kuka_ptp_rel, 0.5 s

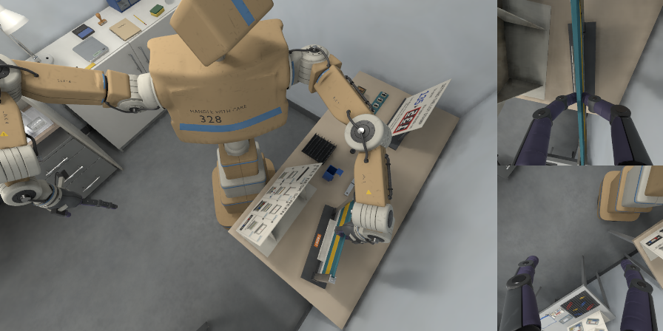R joints -15 133 7 106 -64 35 34, 317 -489 447, 0 0 -100, 0 100 0, 126, tips 0 -74 146, 0 74 147. L joints 98 16 -135 45 -63 38 0, 513 327 279, -4 -5 -100, 56 83 -6, 0, tips 0 8 145, 0 -8 145. Torso joints 646. Base. Camera 575 18 1149, -41 2 -91, 16 99 -5

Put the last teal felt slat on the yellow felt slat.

R: PTP_REL {A1 -0.08, A2 0.04, A3 0.03, A4 -0.06, A5 0.02, A6 0.03, A7 0.00}
L: PTP_REL {A1 -0.50, A2 -0.30, A3 -0.23, A4 -0.64, A5 0.33, A6 0.20, A7 -0.01}
L: SET_thumb({thumb_x 0.0, thumb_y 4.2, thumb_z 2.7})
L: SET_index({index_x 0.0, index_y -4.8, index_z 4.5})
